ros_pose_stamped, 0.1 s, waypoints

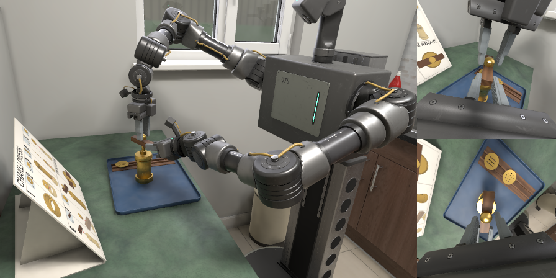R 547 -290 183, 0 0 -100, -77 -64 0, 35. L 531 -244 157, 34 -90 -29, -93 -36 0, 23. Camera 867 647 577, -49 -78 -38, -86 51 5
right_pose: {position: {x: 0.5473, y: -0.2901, z: 0.1830}, orientation: {x: -0.906, y: 0.423, z: 0.000, w: 0.002}}
right_gripper: {position: 0.0352}
left_pose: {position: {x: 0.5311, y: -0.2444, z: 0.1572}, orientation: {x: 0.660, y: -0.455, z: 0.492, w: 0.339}}
left_gripper: {position: 0.0230}

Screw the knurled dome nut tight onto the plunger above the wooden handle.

right_pose: {position: {x: 0.5470, y: -0.2911, z: 0.1826}, orientation: {x: -0.969, y: 0.249, z: -0.002, w: 0.001}}
left_pose: {position: {x: 0.5312, y: -0.2444, z: 0.1564}, orientation: {x: 0.666, y: -0.456, z: 0.488, w: 0.334}}
left_gripper: {position: 0.0132}
